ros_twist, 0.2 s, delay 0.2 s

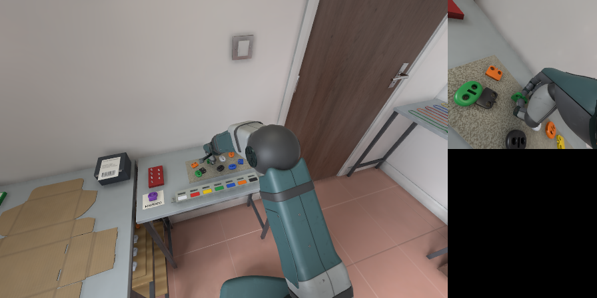R 623 323 10, 3 -4 -100, 84 54 0, 0, tips 18 35 106, 19 52 108, 6 44 67. Base. Head 7 44. Camera 22 183 683, 71 9 -69, 12 -99 0

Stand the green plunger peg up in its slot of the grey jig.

twist: {linear: {x: -0.005, y: -0.002, z: 0.037}, angular: {x: 0.00, y: 0.00, z: 0.00}}
gripper: {position: 0.001}
thumb: {thumb_x: -0.001, thumb_y: 0.010, thumb_z: -0.006}
index: {index_x: 0.003, index_y: -0.009, index_z: -0.008}
middle: {middle_x: 0.000, middle_y: 0.000, middle_z: -0.007}
cmd_vel: {linear: {x: 0.000, y: 0.000}, angular: {z: 0.00}}
head: {pan: 0.00, tilt: 0.00}
